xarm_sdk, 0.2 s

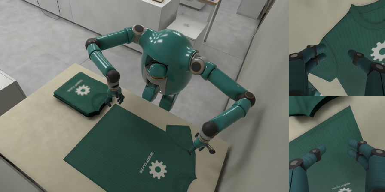R 458 -75 151, 0 -1 -100, -94 34 0, 45, tips 0 -32 145, 12 31 147, -12 31 147. L 400 477 125, 0 0 -100, 94 -34 0, 45, tips 0 32 145, 12 -30 146, -12 -30 146. Base. Camera 975 443 1098, -55 -33 -76, -60 80 9
right.set_servo_cartesian([457.6, -74.7, 151.5, -180.0, -0.3, -109.9])
right.set_gripper_position(306)
right.move_thumb(0.0, -32.0, 145.1)
right.move_index(11.5, 30.5, 146.6)
right.move_middle(-11.5, 30.5, 146.6)
left.set_servo_cartesian([399.6, 476.9, 124.8, 179.7, 0.1, 70.0])
left.set_gripper_position(304)
left.move_thumb(0.0, 31.8, 145.3)
left.move_index(11.5, -30.4, 146.5)
left.move_middle(-11.5, -30.4, 146.5)
base.move(0.0, 0.0, 0.0)

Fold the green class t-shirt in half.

right.set_servo_cartesian([464.5, -85.0, 130.5, -179.7, 0.1, -101.9])
right.set_gripper_position(311)
right.move_thumb(0.0, -32.3, 145.2)
right.move_index(11.5, 31.6, 146.5)
right.move_middle(-11.5, 31.6, 146.5)
left.set_servo_cartesian([404.4, 480.6, 108.8, 179.7, 0.1, 78.0])
left.set_gripper_position(309)
left.move_thumb(0.0, 31.8, 145.6)
left.move_index(11.5, -31.6, 146.6)
left.move_middle(-11.5, -31.6, 146.6)
